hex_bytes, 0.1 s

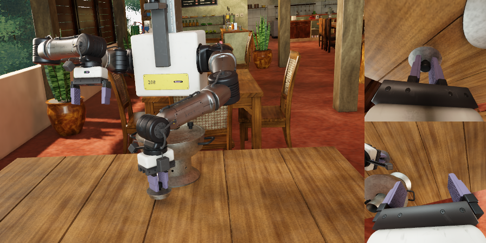R -307 237 1146, -7 95 -30, -97 0 25, 94. L -101 468 991, 1 100 0, 81 0 58, 20. Base. Camera 526, -2 27 96, 100 7 0

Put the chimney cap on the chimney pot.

80080080080080080000B8068056CB800800800FFF800800800
